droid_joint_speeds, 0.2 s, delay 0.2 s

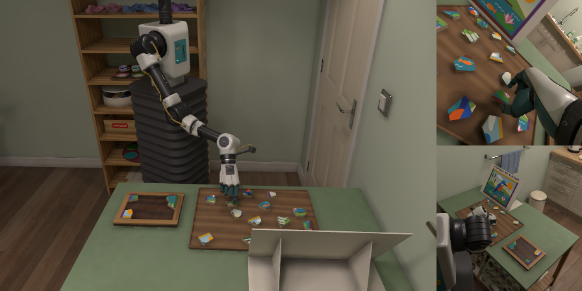R joints 28 1 54 -33 -61 63, 572 -321 49, 1 -2 -100, 61 -79 2, 27, tips 15 18 124, 16 76 125, 6 44 74, -10 41 66, -21 39 59. Torso joints 446. Base. Camera 1147 -1275 898, -49 73 -48, 83 56 -1

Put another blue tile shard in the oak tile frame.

[0.02, 0.01, -0.14, -0.04, 0.10, 0.07, 0.72, 0.000, 0.000, 0.000, 0.000, 0.000, 0.000, 0.000, 0.000, 0.000, 0.000, 0.000, 0.000, 0.000, 0.000, 0.000, 0.000, 0.000, 0.000, 0.00]
